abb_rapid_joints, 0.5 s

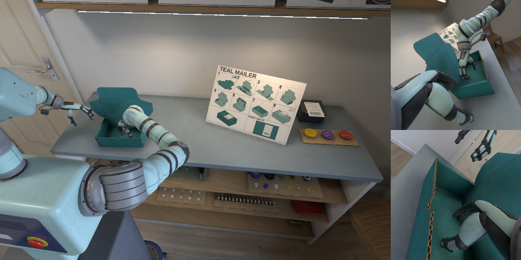R joints 55 27 -51 85 75 -69 18, 513 5 14, 0 1 -100, 53 85 1, 51, tips 12 7 104, 18 69 105, 4 73 105. L joints 48 63 -40 101 117 -66 0, 484 183 119, -12 -23 -97, -57 81 -12, 65, tips 13 0 104, 18 -77 106, 3 -78 106. Torso joints 279. Base. Camera -208 -455 820, 70 10 -71, 13 -99 -1
T_ROB_R: MoveAbsJ [54.9,27.0,-51.4,85.5,74.7,-68.5,17.8], vmax, fine, tool0;
T_ROB_R: g_MoveTo 51.2;
T_ROB_R: Set_thumb [12.5,7.4,104.1];
T_ROB_R: Set_index [17.9,69.3,105.2];
T_ROB_R: Set_middle [3.8,73.1,104.9];
T_ROB_L: MoveAbsJ [47.8,63.0,-39.9,100.5,117.3,-65.7,0.3], vmax, fine, tool0;
T_ROB_L: g_MoveTo 64.6;
T_ROB_L: Set_thumb [12.6,-0.4,104.0];
T_ROB_L: Set_index [17.9,-77.5,105.8];
T_ROB_L: Set_middle [3.2,-77.7,105.5];
Set_torso [278.6];
Set_base [0.0,0.0,0.0];

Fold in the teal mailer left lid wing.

T_ROB_R: MoveAbsJ [54.3,26.6,-51.7,84.2,74.0,-67.6,16.6], vmax, fine, tool0;
T_ROB_R: g_MoveTo 53.5;
T_ROB_R: Set_thumb [12.8,7.4,104.7];
T_ROB_R: Set_index [17.8,72.5,105.9];
T_ROB_R: Set_middle [3.7,72.9,104.6];
T_ROB_L: MoveAbsJ [44.4,67.2,-38.9,102.6,112.5,-55.3,16.7], vmax, fine, tool0;
T_ROB_L: g_MoveTo 64.8;
T_ROB_L: Set_thumb [12.6,-0.2,104.0];
T_ROB_L: Set_middle [3.1,-77.5,105.5];
